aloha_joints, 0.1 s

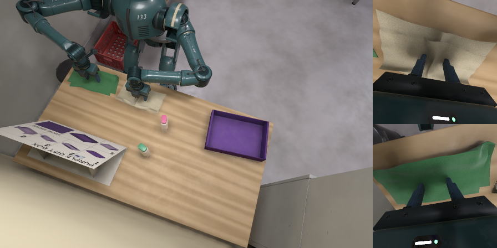R joints 104 40 -102 114 -81 83 -111, 403 -133 840, 0 1 -100, -5 100 1, 54. L joints 87 42 -83 112 -90 95 -110, 414 145 834, 0 -1 -100, 0 100 -1, 43. Torso joints 248. Base. Camera 859 491 1883, -34 -6 -94, -32 94 5
[1.526, 0.729, -1.456, 1.959, -1.571, 1.656, -1.913, 0.39, 1.818, 0.700, -1.776, 1.987, -1.412, 1.443, -1.930, 0.49, 0.248, 0.000, 0.000, 0.000]

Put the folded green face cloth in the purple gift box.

[1.521, 0.731, -1.458, 1.958, -1.574, 1.650, -1.915, 0.39, 1.818, 0.700, -1.776, 1.985, -1.411, 1.443, -1.931, 0.49, 0.247, 0.000, 0.000, 0.000]
